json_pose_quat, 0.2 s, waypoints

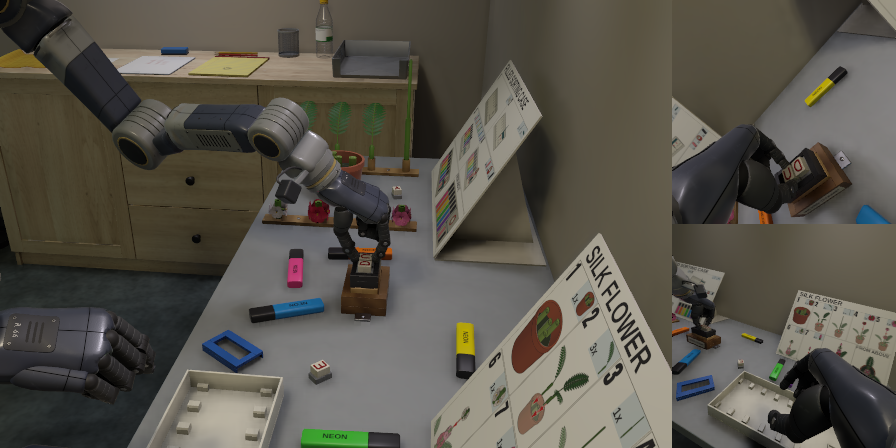R 436 -270 141, 22 50 -84, 95 8 29, 18, tips 15 24 124, 15 70 126, 7 44 74, -10 40 66, -22 39 60. L 646 120 77, 5 18 -98, -100 1 -4, 7, tips 16 -32 124, 16 -62 125, 7 -45 63, -10 -43 56, -22 -41 51. Base. Camera 716 -769 558, -12 89 -43, 99 13 0
{"right": {"position": [0.436, -0.270, 0.141], "rotation": [0.082, -0.623, -0.729, -0.271], "gripper": 0.018, "thumb": [0.015, 0.024, 0.124], "index": [0.015, 0.070, 0.126], "middle": [0.007, 0.044, 0.074], "ring": [-0.010, 0.040, 0.066], "little": [-0.022, 0.039, 0.060]}, "left": {"position": [0.646, 0.120, 0.077], "rotation": [0.079, -0.703, 0.705, 0.047], "gripper": 0.007, "thumb": [0.016, -0.032, 0.124], "index": [0.016, -0.062, 0.125], "middle": [0.007, -0.045, 0.063], "ring": [-0.010, -0.043, 0.056], "little": [-0.022, -0.041, 0.051]}, "base": [0.000, 0.000, 0.000]}

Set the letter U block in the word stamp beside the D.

{"right": {"position": [0.436, -0.270, 0.142], "index": [0.014, 0.069, 0.126], "little": [-0.021, 0.039, 0.059]}, "left": {"rotation": [0.078, -0.703, 0.705, 0.050], "gripper": 0.008, "thumb": [0.016, -0.030, 0.124], "index": [0.016, -0.064, 0.125], "ring": [-0.010, -0.044, 0.055], "little": [-0.021, -0.041, 0.051]}}
